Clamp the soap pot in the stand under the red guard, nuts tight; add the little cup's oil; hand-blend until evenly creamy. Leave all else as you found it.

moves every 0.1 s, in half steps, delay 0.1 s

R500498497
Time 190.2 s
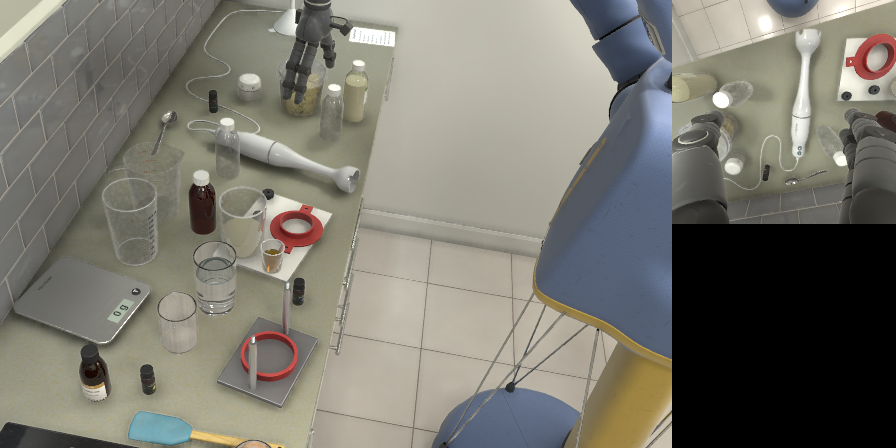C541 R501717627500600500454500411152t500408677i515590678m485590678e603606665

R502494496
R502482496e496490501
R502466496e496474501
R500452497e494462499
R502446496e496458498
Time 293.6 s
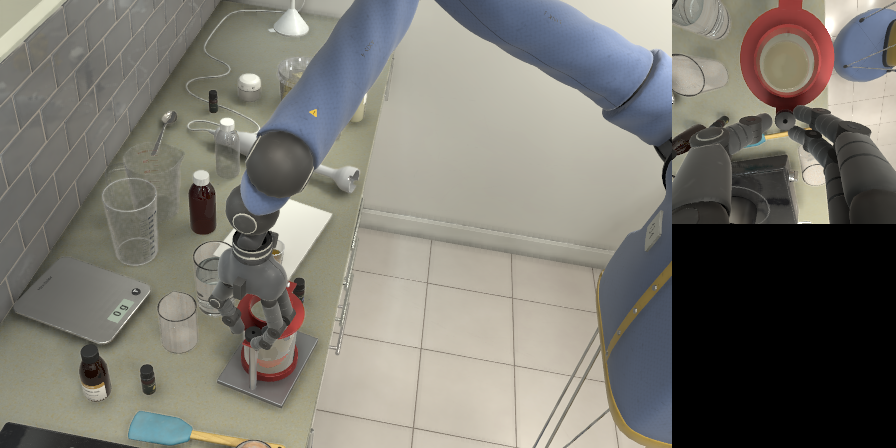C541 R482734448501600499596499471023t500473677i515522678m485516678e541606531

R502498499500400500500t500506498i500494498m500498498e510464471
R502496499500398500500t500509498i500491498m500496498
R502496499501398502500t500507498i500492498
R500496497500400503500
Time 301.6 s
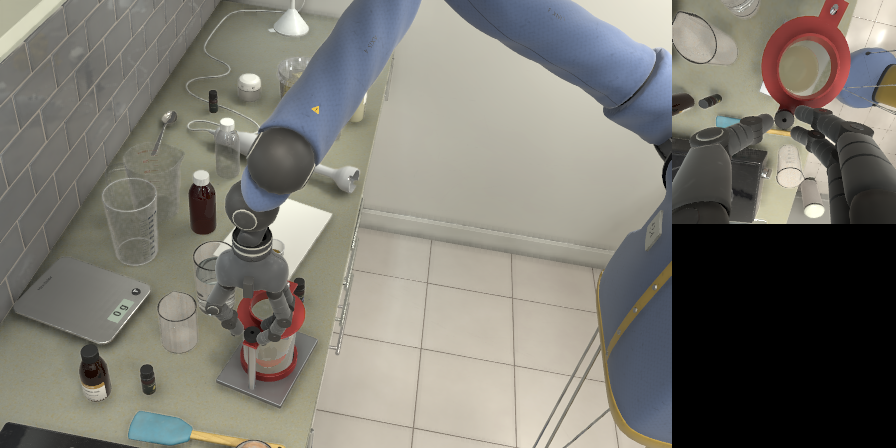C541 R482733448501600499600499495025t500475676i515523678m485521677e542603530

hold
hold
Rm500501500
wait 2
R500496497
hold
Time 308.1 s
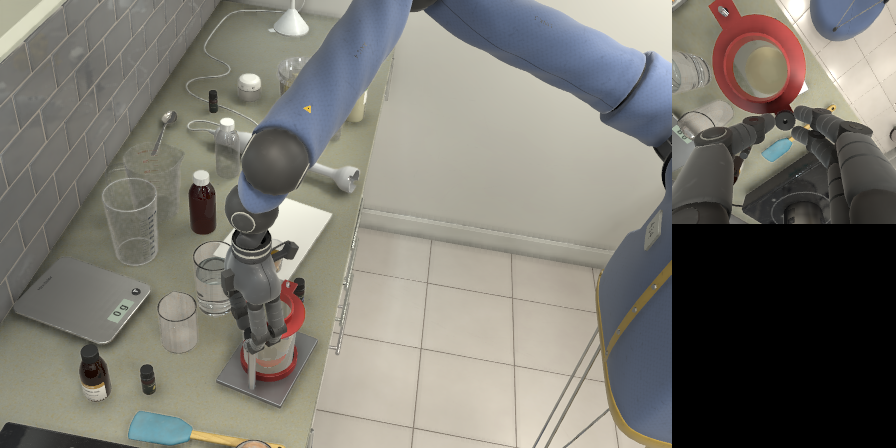C541 R481735448500600499565499424021t500477677i515521678m485520678e538613536

R501496494500398500500i500496501m500494500
R501496494500398500500t500502500i500499500m500499500
R502498496500400500500t500505498i500498498m500498498e508468475
R502498499500400500500t500508497i500495497m500497498
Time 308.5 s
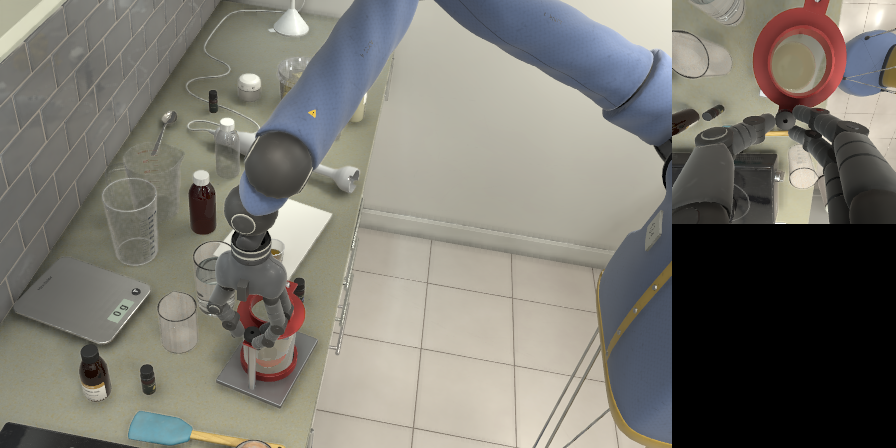C541 R481734448501600500599499488019t500477677i515521679m485517679e540606531

R500498497500398500500t500509496i500493497m500495497
R502498496500398500500t500508497m500494498e512464467
R503496497500400500500t500507498
R503496497498400501500i500494498
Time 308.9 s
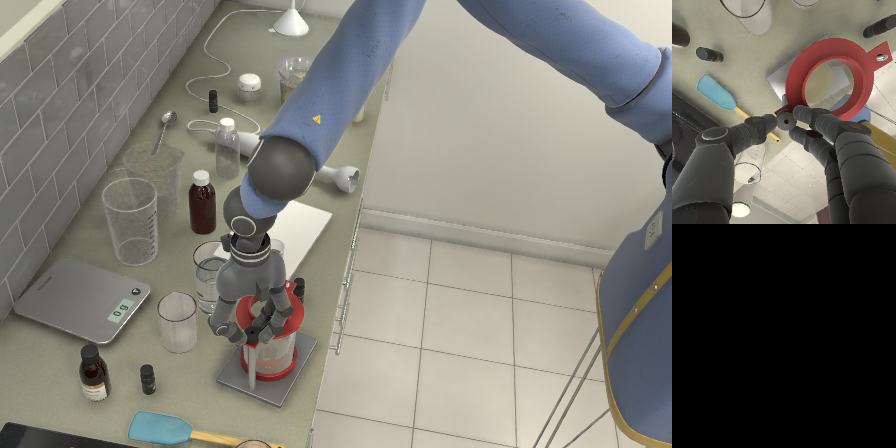C541 R481735447501600500581499558017t500480676i515521678m485518678e543598525

R502498496498398501500
R502498499498404501500i500493498e512468464
R500502497501440502500e505488478
R500506497501484502500e489520506
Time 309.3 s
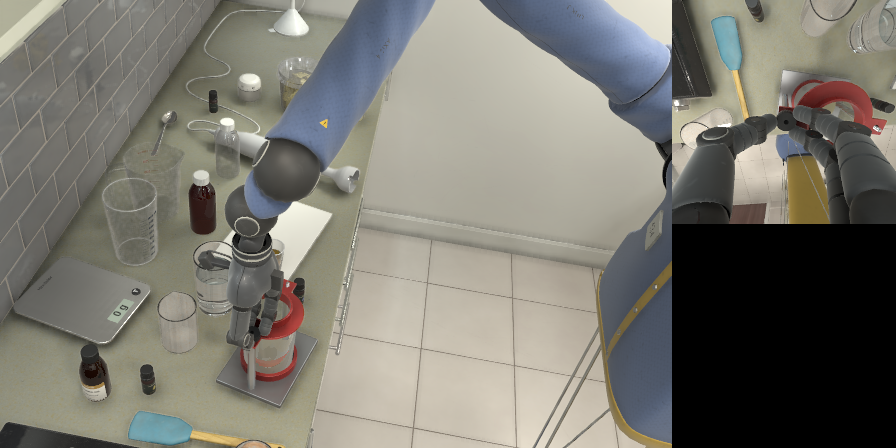C541 R482735447501600500525499597017t500479676i515521678m485517678e546590518

R500508497500538500500e478548533
R499506498500578500500
R499506498500600500500
R499504498500606500500
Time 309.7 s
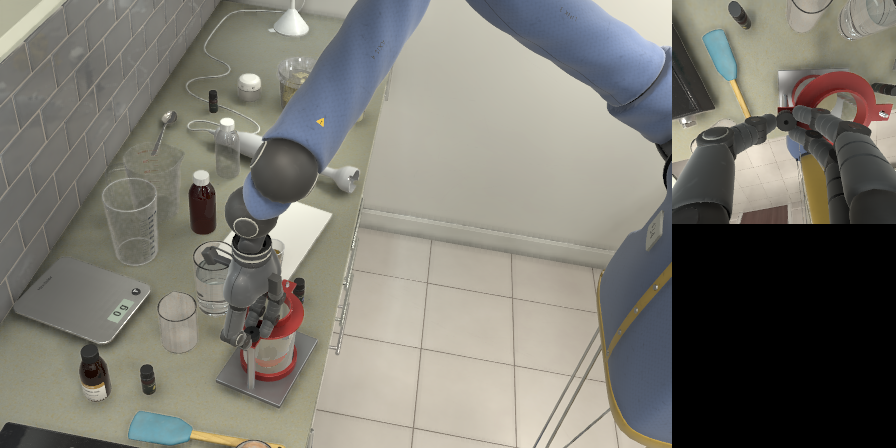C541 R481735447501600500555499584016t500480676i515520677m485517678e544595522

R500506500500608500500
R502506499500608500500e483550529
R502506499500610500500
R503506500500608500500
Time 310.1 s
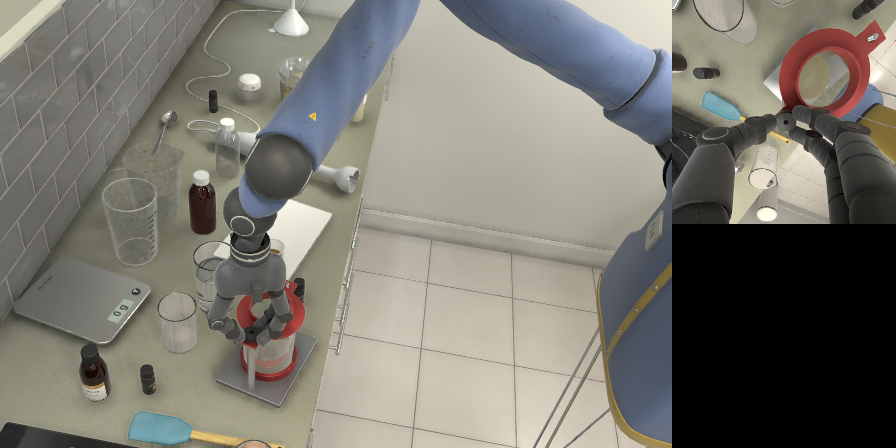C541 R481735447501600500597499522016t500480676i515520677m485517678e541604529

R503504500500602500500e489538519
R504506499500594500500e493522508
R504504499500594500500
R506504498502602499500
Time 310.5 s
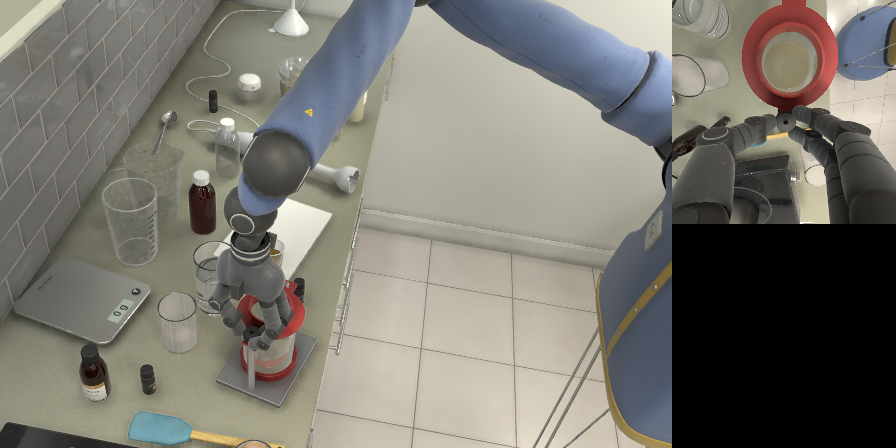C541 R481735448500600499589499454016t500479676i515520677m485517678e539610533

R506506498502606499500
R506506498500604500500e489544514
R506506498500602500500
R507504497500602500500
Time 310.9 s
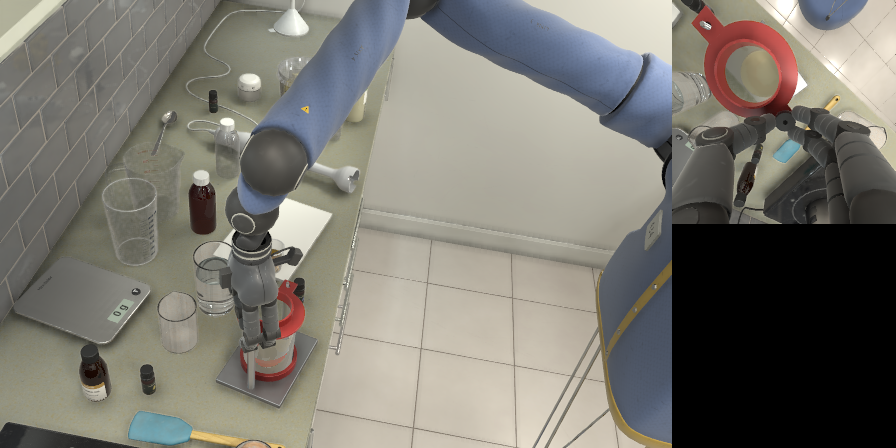C541 R481735448499600499534499406016t500479676i515519677m485516677e538617537

R507506497500604500500e490542510
R507506497499604498500e491538505
R508506494499602498500e491540505
R508506494500602500500e491542505
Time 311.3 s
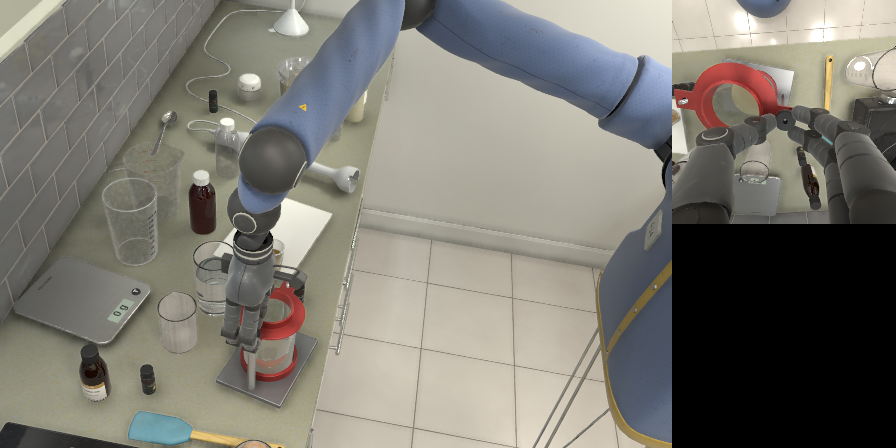C541 R481735449499600500463499407015t500480676i515519677m485515677e536624539

R508508494500596500500m500499499e491540505
R506508495499562498500
hold
hold
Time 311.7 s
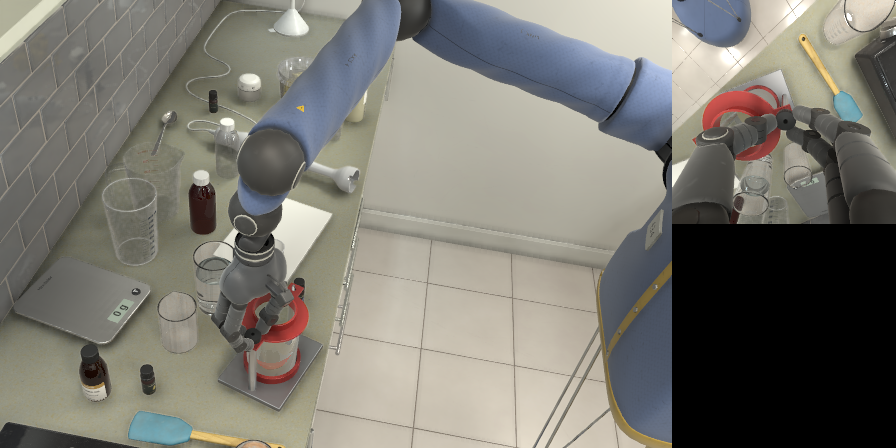C541 R482735448500600500422500437014t500480676i515520678m485514676e535629540

hold
R502500496e501498502
R502496496500498500500e505478496
R503496497501466502500e508460491
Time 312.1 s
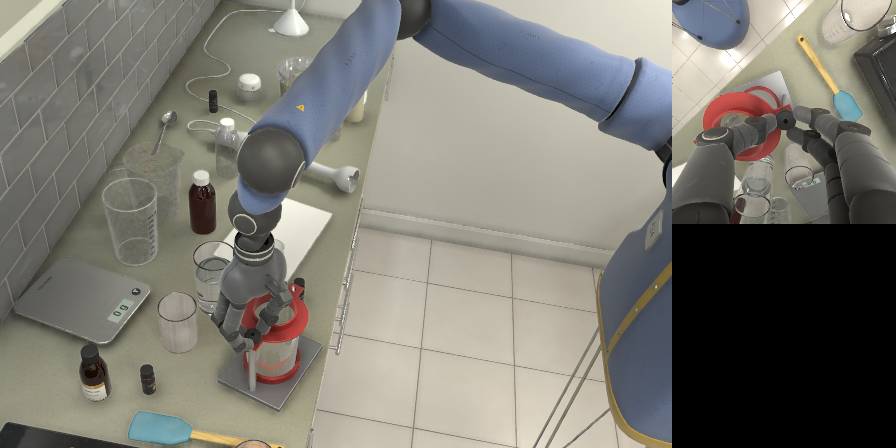C541 R482735448500600500422500438015t500480676i515520678m485514676e535628540

R502496499501430502500i500493498m500500501
R502496499500410500500e507468489
R500498500500402500500
R499498498500398500500
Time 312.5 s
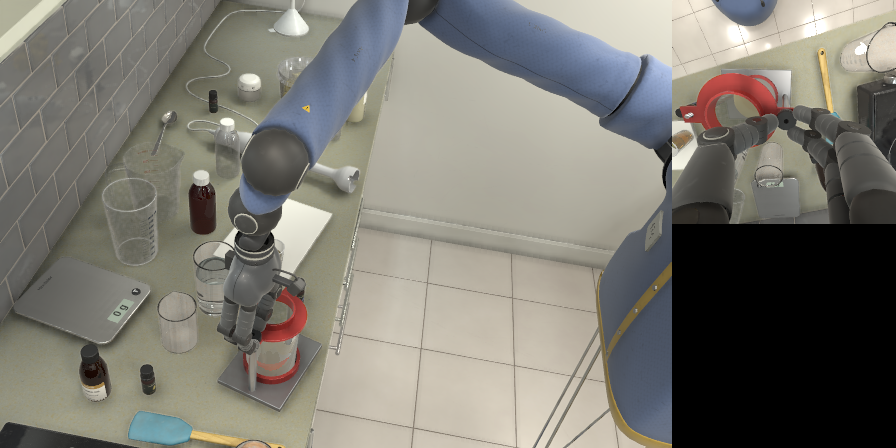C541 R482735448500600500461500408015t500481676i515521678m485516678e537620538

R500498497500398500500e506472488
R500498497500398500500i500490496m500498499
R502498499500398500500i500491497e508466481
R503498500500400500500
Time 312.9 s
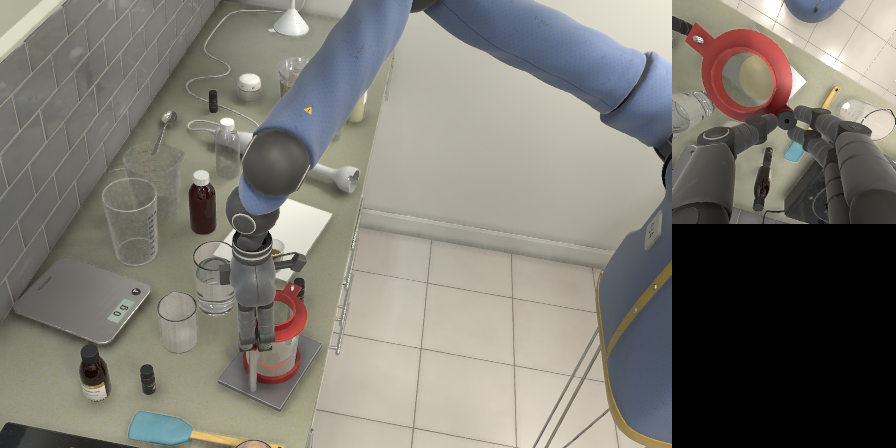C541 R481735448500600499534499406015t500481676i515521678m485516677e538613535

R501498502500406500500e504484489
R503498500500408500500
R503498500501404502500t500505498i500490496
R502498499501398502500
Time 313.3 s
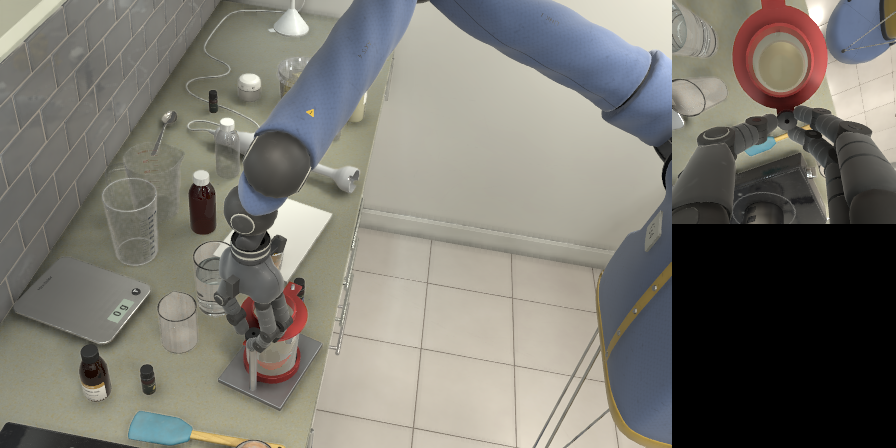C541 R481735448501600499586499449016t500481676i515522678m485516677e540608532

R502498499500396500500e509466470
R502498499500396500500
R502498499500396500500
R502498499501394502500e512464464
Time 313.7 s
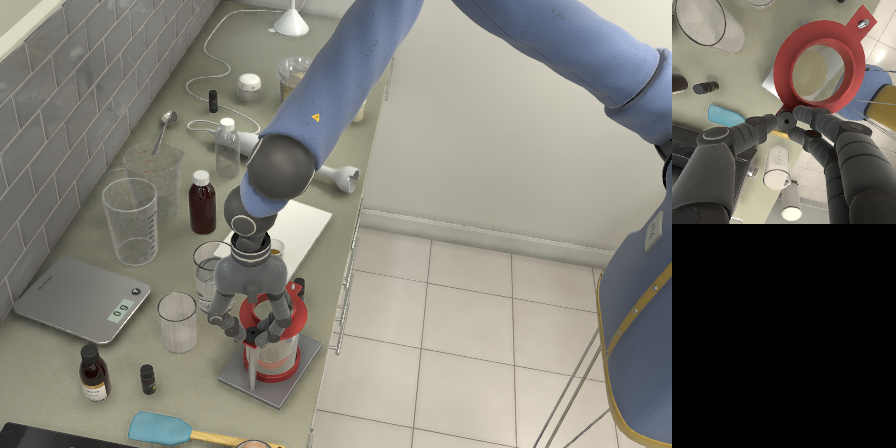C541 R481735447501600500597499522016t500480676i515521677m485516677e542600527

R500498500501394502500
R502498499500396500500i500492498m500498500
R500498497500396500500e514464460
R500498497498404501500
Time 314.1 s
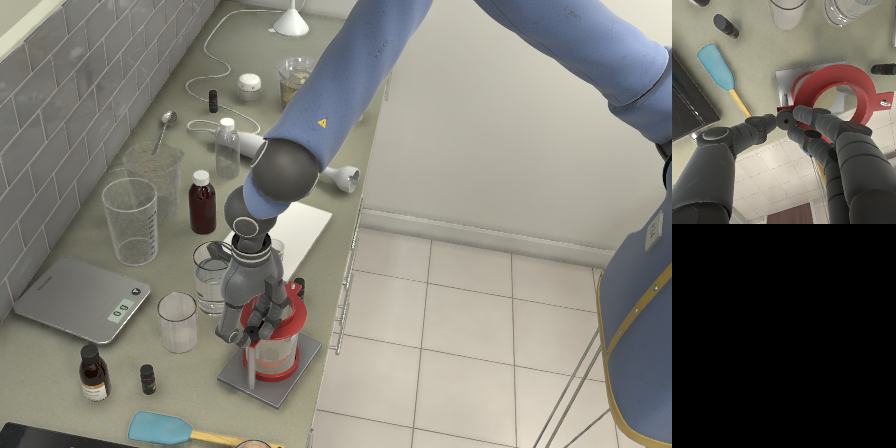C541 R482735447501600500555499584016t500480676i515521677m485516677e545592520

R500502497498442501500i500490497
R500508497500488500500e489524512
R500508497500540500500e476550534
R500506497500578500500i500492497
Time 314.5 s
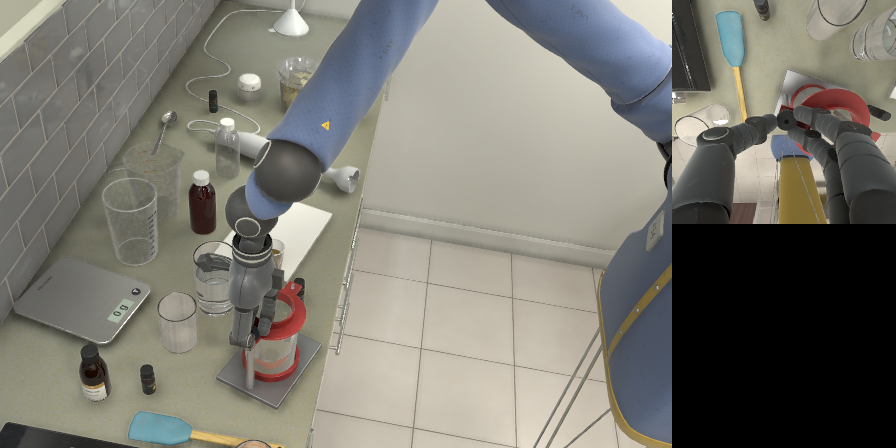C541 R482735447501600500527499596015t500480676i515521677m485516677e547588516

R499506498500594500500
R500506497500598500500
R500504497500598500500
R502506499500598500500e482546525
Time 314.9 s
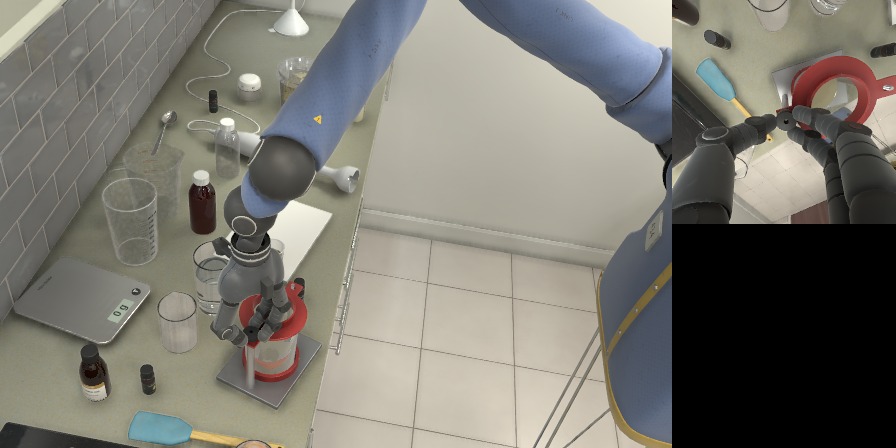C541 R481735447501600500580500560015t500480676i515520676m485515677e543597525

R503506497500600500500
R504506499500592500500
R504506499500556500500
hold
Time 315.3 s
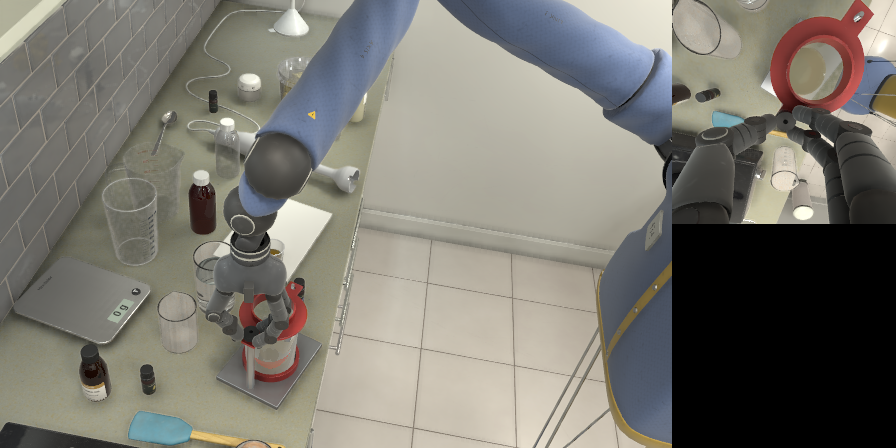C541 R481735448500600499600500499015t500479676i515520677m485515677e541605530

hold
R505502496502502499500
R505492496t500503499i500497499m500499500
R506484498t500500499i500501500m500501500
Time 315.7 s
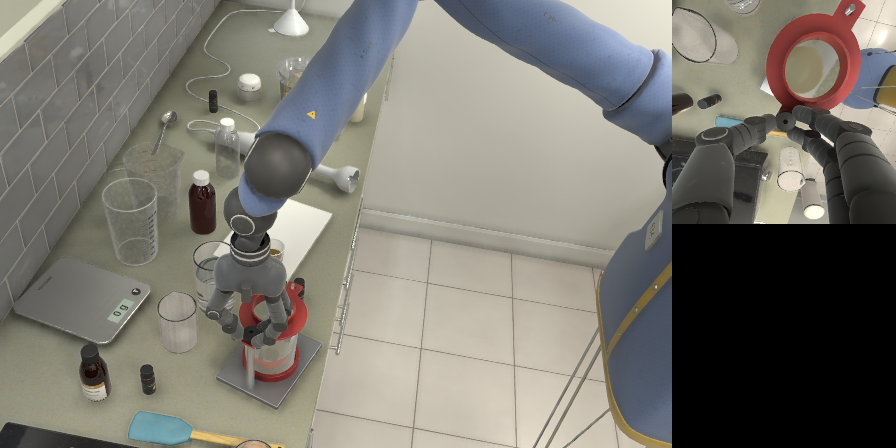C541 R481735448501600500600499496016t500479676i515520677m485515677e540606531

R504484499t500499500i500502500m500502500
R503486497t500498500i500503500m500503500
Rt500497500i500504500m500504500
Ri500501500
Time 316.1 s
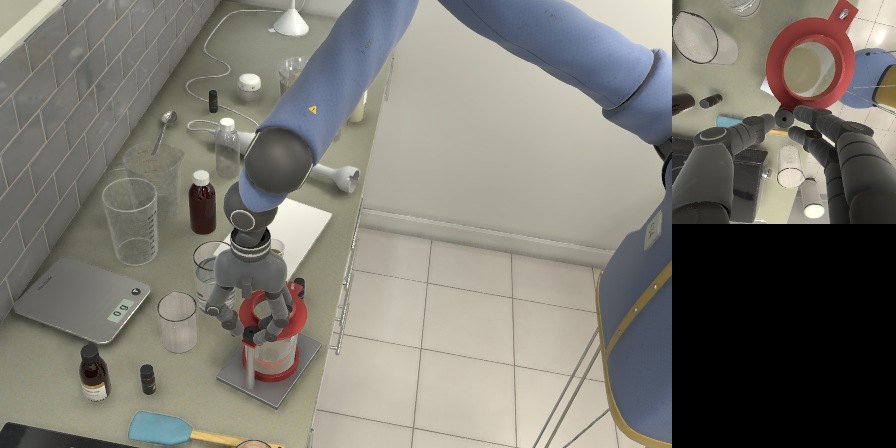C541 R481733448501600499600499496020t500477676i515522677m485517678e541605531

Rm500506500
Rt500499500i500500501m500506500
Rt500499500i500501501
Ri500502501
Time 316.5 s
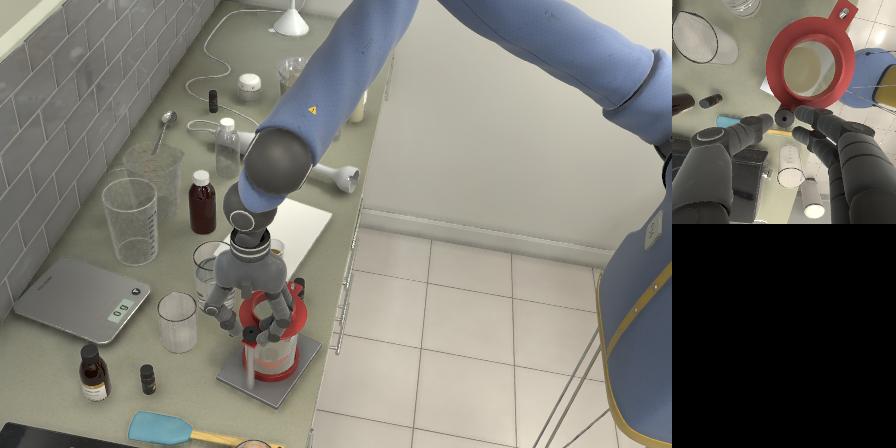C541 R481733448501600500600499495026t500474676i515523677m485523678e541605531

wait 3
R502496499
R501498502
R501506502
R502516499
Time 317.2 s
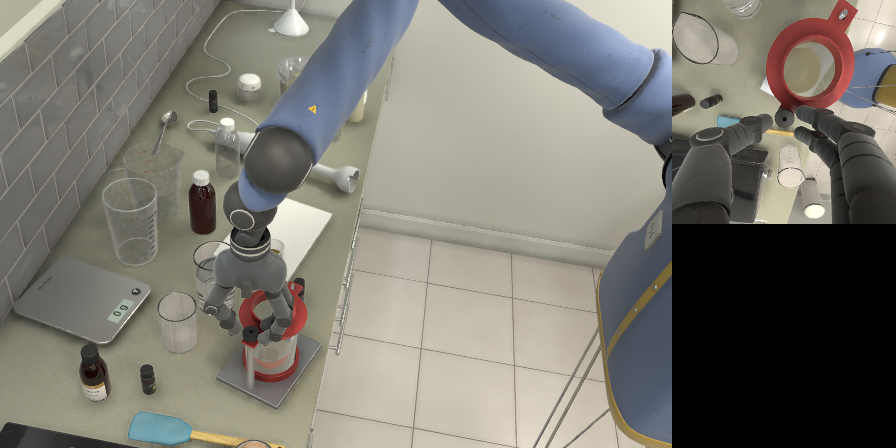C541 R481733448501600500600499495028t500474676i515525678m485525678e541605531

R500512497
hold
hold
R503498497t500504500i500496500m500496500
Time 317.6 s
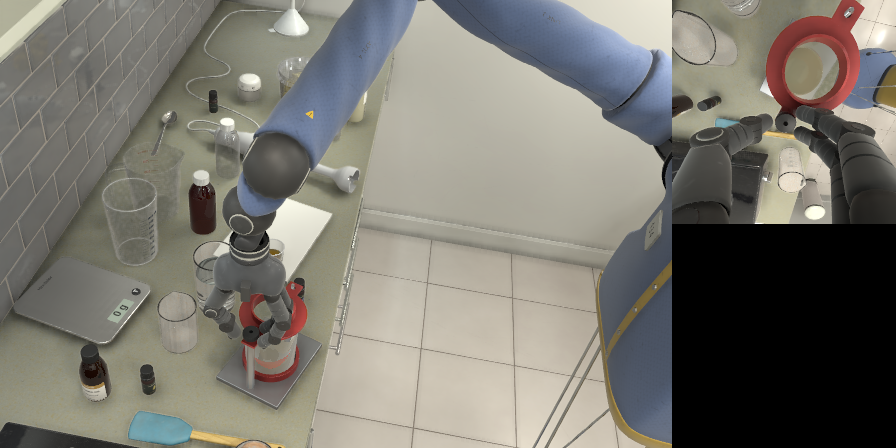C541 R481735448501600500600499495028t500474676i515525678m485525678e540606531

hold
Rt500504500i500496500
Rt500504500i500496500m500496500
Rt500499500i500496500m500496500
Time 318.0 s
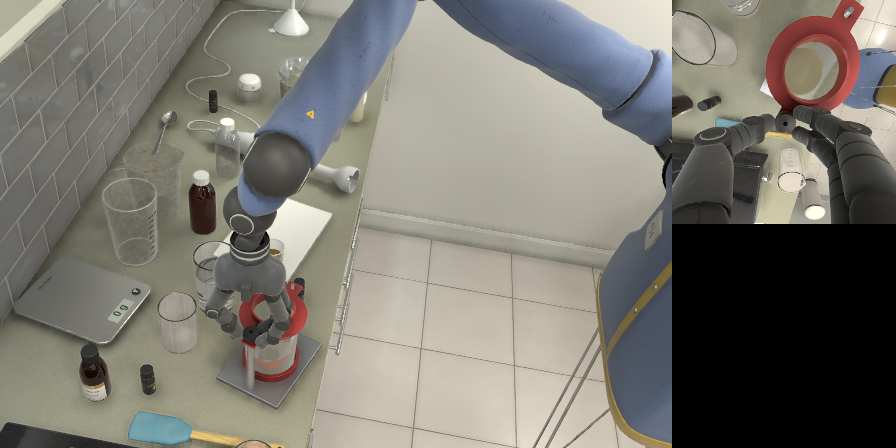C541 R481735448501600500600499495021t500477676i515521678m485521678e540606531

Rt500499500i500496500m500496500
Rt500501500i500499500m500501500
Rt500513495i500493497m500493497
Rt500524490i500484494m500485494
Rt500531485i500478490m500478490
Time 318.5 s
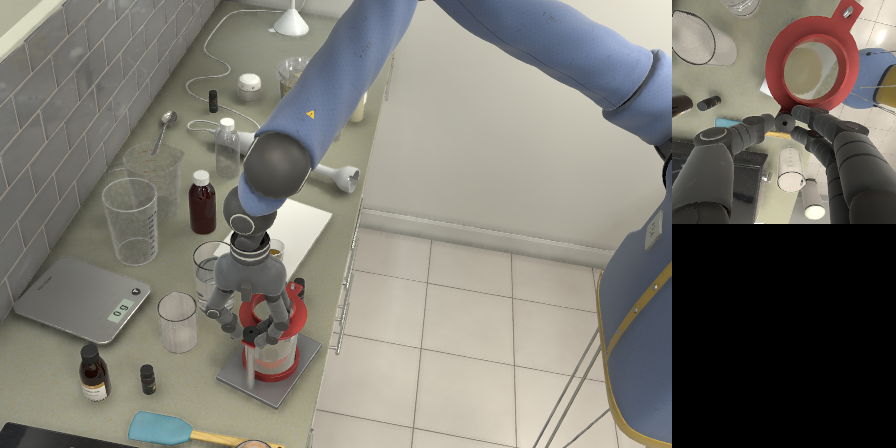C541 R481735448501600500600499495018t500478676i515519678m485519678e540606531

R503498497t500529486m500479491
R503502497i500477490
R503504497500506500500m500480492
R503506497500516500500
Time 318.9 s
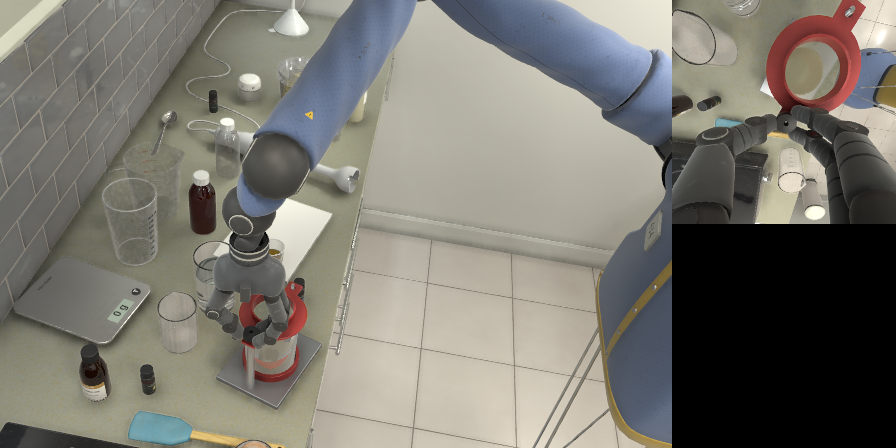C541 R481736448501600500600499495014t500481676i515518677m485517677e540606531

R503506497500524500500
R503506497500530500500e494516502
R503506497500532500500
R503506497500534500500
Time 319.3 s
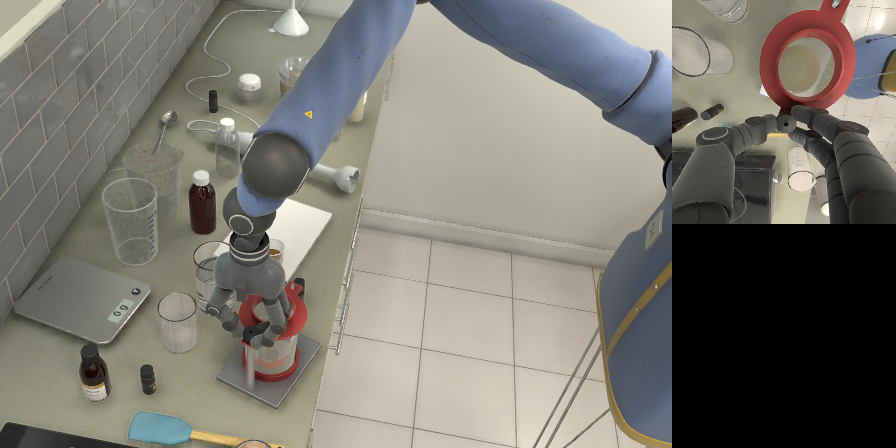C541 R481736448501600499598499480014t500481675i515518677m485517677e540608532

R503506497500534500500
R503506497501534502500
R505506496501534502500
R505506496500534500500
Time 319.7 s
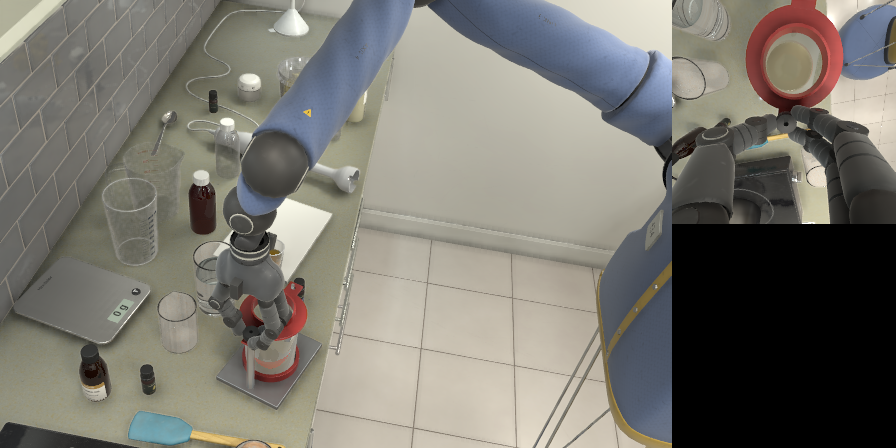C541 R481736448500600499590500457014t500481675i515518677m485517677e539611534

R503506497500534500500
R503506497502534499500
R505506496502534499500e494516499
R505506496500534500500
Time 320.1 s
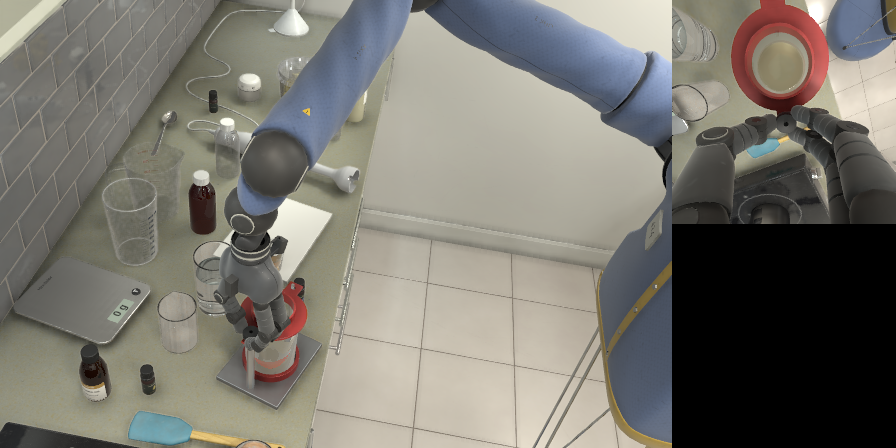C541 R481736449500600499577500436014t500481675i515518677m485516677e538614535

R505506496500534500500
R505506496500534500500
R505506496500534500500
R505506496500534500500
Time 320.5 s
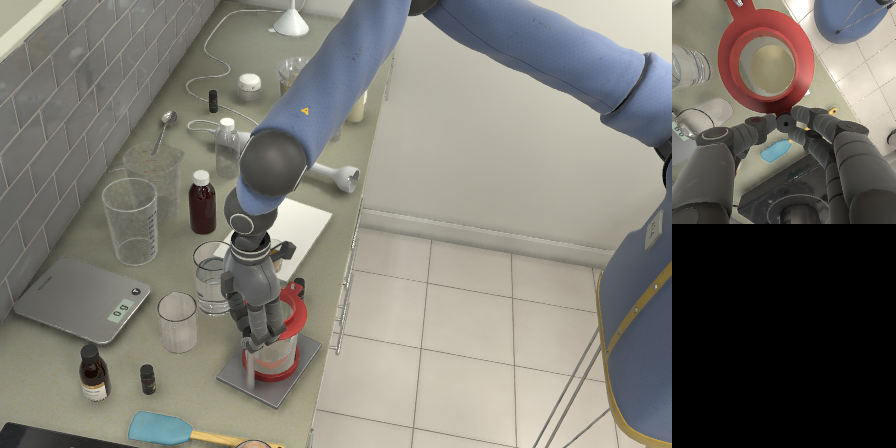C541 R481736449500600499559499420014t500481675i515518677m485516676e538616536

R505506496500534500500e497508497
R503506495500532500500e501490489
R503506495500526500500e501488489
hold
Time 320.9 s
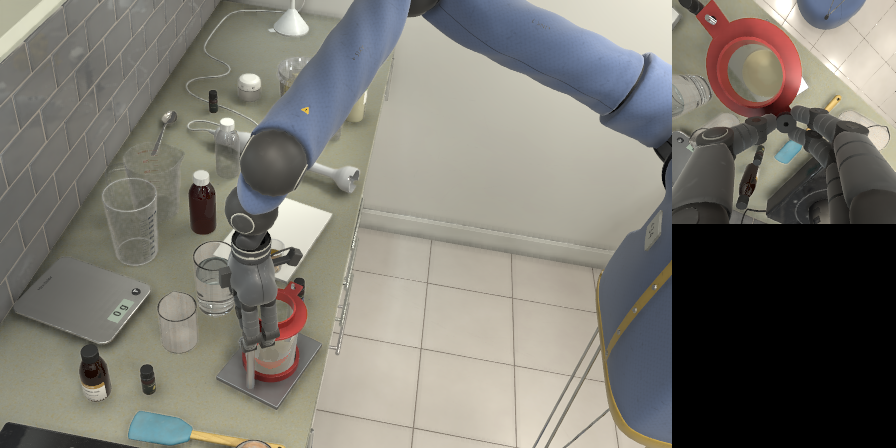C541 R481736449500600499538499408014t500480675i515518677m485516676e538616536

hold
hold
R503500495
R503494495t500521491i500483494m500486495
Rt500507497i500494498m500495498
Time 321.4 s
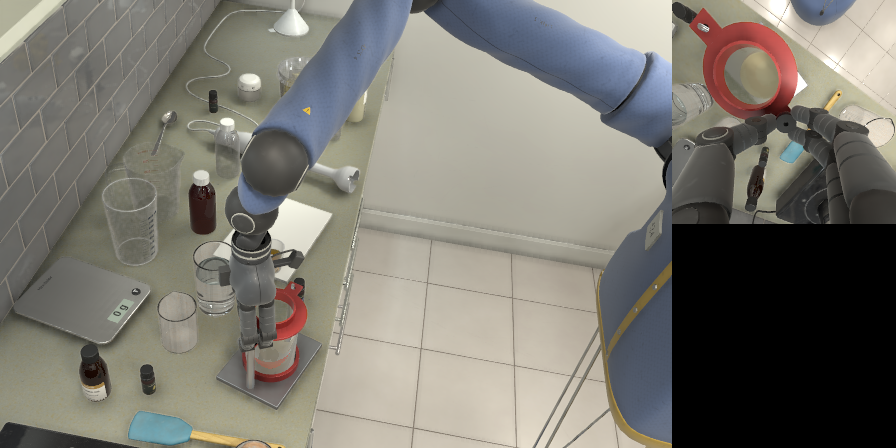C541 R481736449500600499533499406014t500480675i515518677m485516677e538614536

Rt500499500i500501500m500501500
Rt500498500i500502500m500502500
Rt500498500i500503500m500503500
Ri500503500
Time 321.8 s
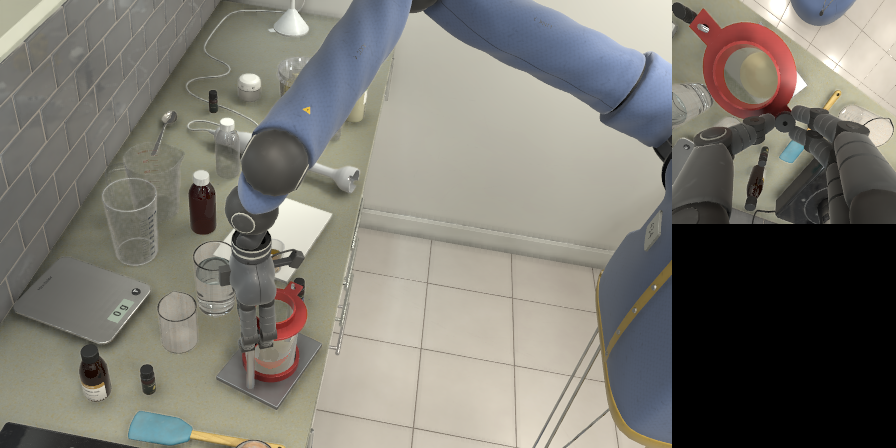C541 R481735449500600499533499406019t500477676i515519678m485518677e538614536

hold
Rt500500499
hold
R503494497
R503492497
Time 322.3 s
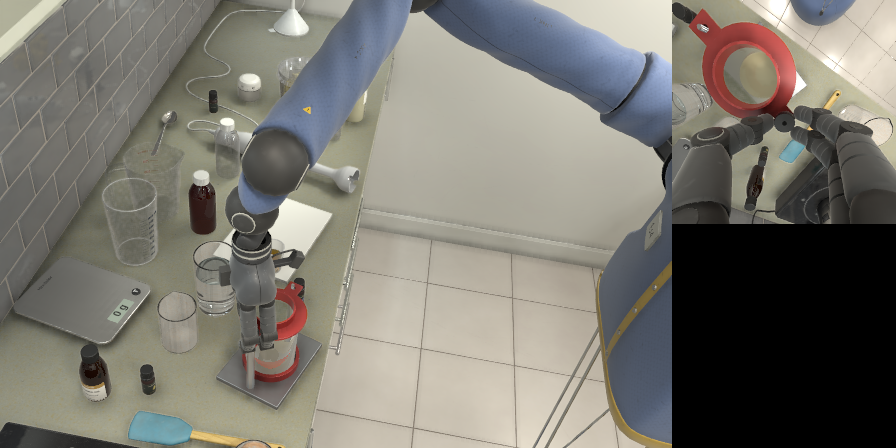C541 R481735448500600499533499406023t500476676i515522678m485520677e538614536

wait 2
Rt500501500
hold
R500498497500494500500t500502501i500497500m500498501
R500498497501460502500t500498501i500496500
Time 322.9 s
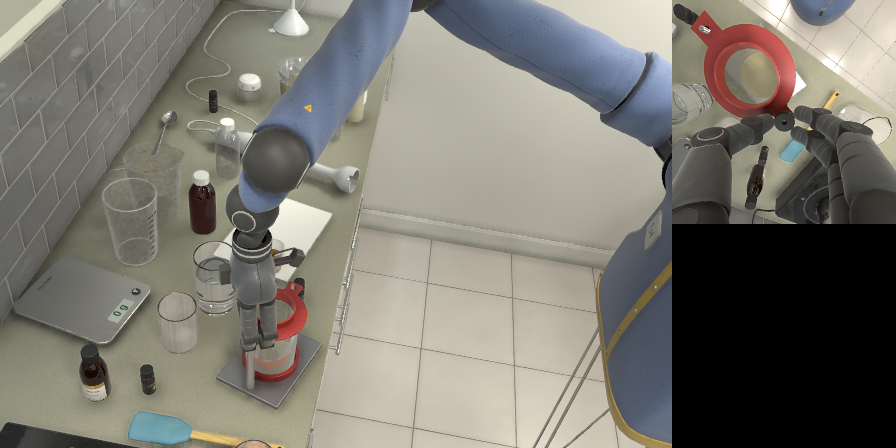C541 R481735448500600499533499406023t500476676i515522678m485520677e539614536

R500496497501422502500m500497501e505474481
R502496496500402500500i500496500m500499500
R502498496500398500500t500503500i500499500e507466474
R500498497500398500500t500506499i500497499m500498499
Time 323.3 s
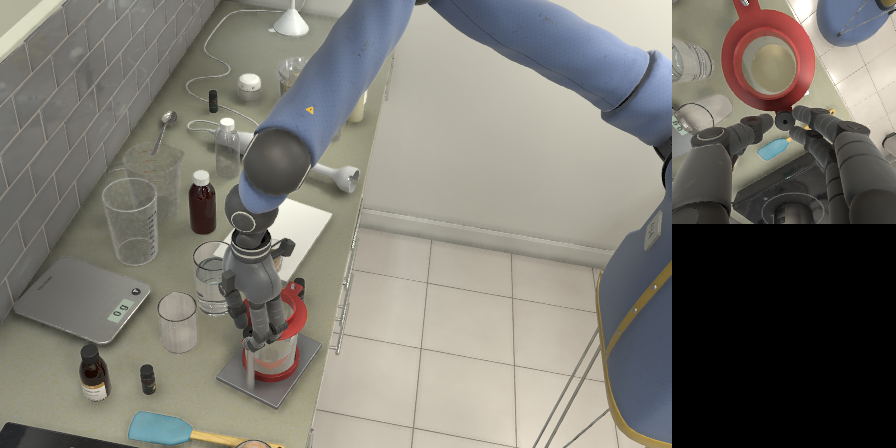C541 R481735448500600499572499431022t500474676i515520678m485518678e540609534

R500498497500400500500t500509497i500496498m500495498
R500498497501400502500i500494498e510466468
R502498496501398502500t500507498i500493497m500494498
R502496496500398500500i500493498
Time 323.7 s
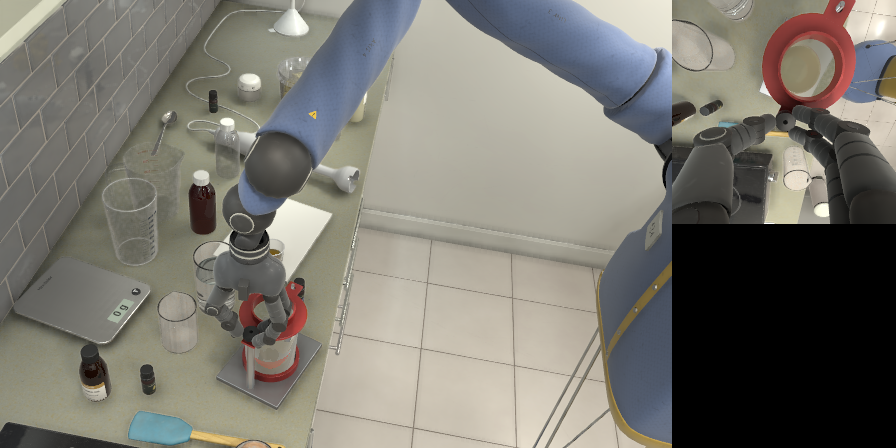C541 R481735448501600500600499497018t500478676i515520678m485517677e542601528

R502496496500398500500e512466467
R502498496500398500500
R503498497498398501500i500494498e515462462
R502498496498400501500t500505498m500495499
